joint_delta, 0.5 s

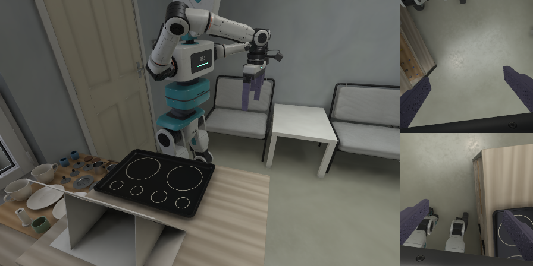R joints 136 19 -134 87 -43 75 -137, 489 -139 1103, 0 0 -100, 0 -100 0, 128. L joints 100 44 -80 111 -77 103 -111, 404 178 1080, 0 0 -100, 0 100 0, 128. Torso joints 398. Base. Camera 768 -947 1438, -49 71 -50, 83 55 -3

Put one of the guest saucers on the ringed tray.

R500503499502499498500500 L500497500498499500500500 B504500432
